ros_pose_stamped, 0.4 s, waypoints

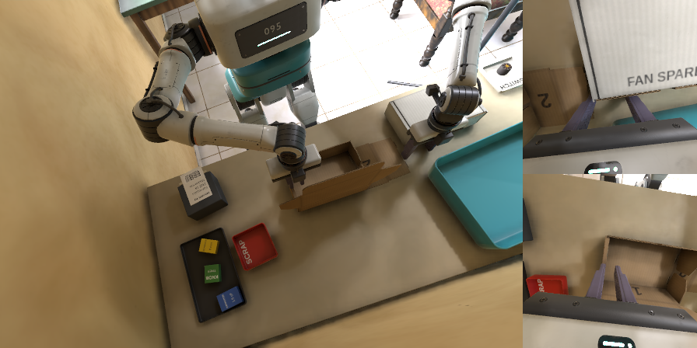R 495 -96 82, 0 -1 -100, 7 100 -1, 22. L 532 298 12, 0 0 -100, 7 100 0, 68. Base. Camera 753 -166 846, -39 -2 -92, 35 92 -17
right_pose: {position: {x: 0.4950, y: -0.0961, z: 0.0821}, orientation: {x: 0.033, y: 0.999, z: -0.003, w: 0.001}}
right_gripper: {position: 0.0218}
left_pose: {position: {x: 0.5318, y: 0.2979, z: 0.0121}, orientation: {x: 0.034, y: 0.999, z: 0.001, w: 0.002}}
left_gripper: {position: 0.0683}
base: {forward: 0.0000, left: 0.0000, turn_left: 0.000}

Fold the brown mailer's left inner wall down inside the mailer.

right_pose: {position: {x: 0.4958, y: -0.0971, z: 0.0689}, orientation: {x: 0.033, y: 0.999, z: 0.001, w: -0.001}}
right_gripper: {position: 0.0216}
left_pose: {position: {x: 0.5321, y: 0.2957, z: 0.0238}, orientation: {x: 0.035, y: 0.999, z: -0.002, w: 0.000}}
left_gripper: {position: 0.0691}
base: {forward: -0.0001, left: -0.0001, turn_left: -0.001}
